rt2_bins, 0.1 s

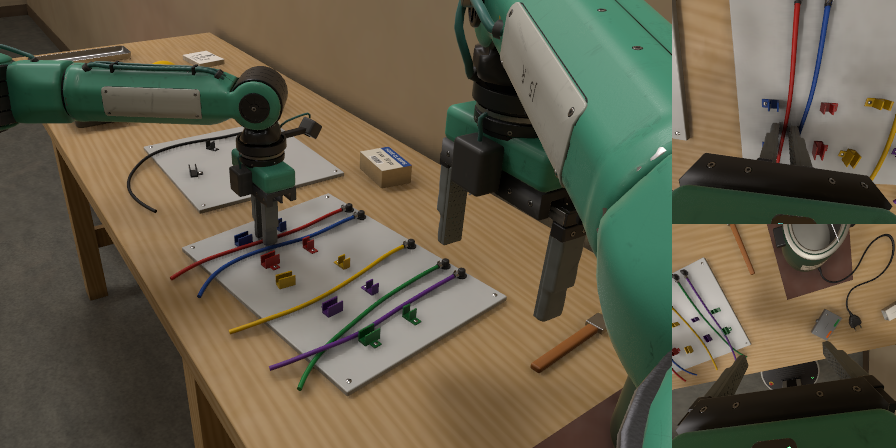R 638 -54 234, 0 0 -100, 0 -100 0, 110. L 620 403 23, 0 -1 -100, 8 -100 1, 15. Camera 312 -378 527, 41 76 -50, 88 -48 1

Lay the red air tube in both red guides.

0 128 128 128 128 128 128 0 128 128 128 129 128 128 254
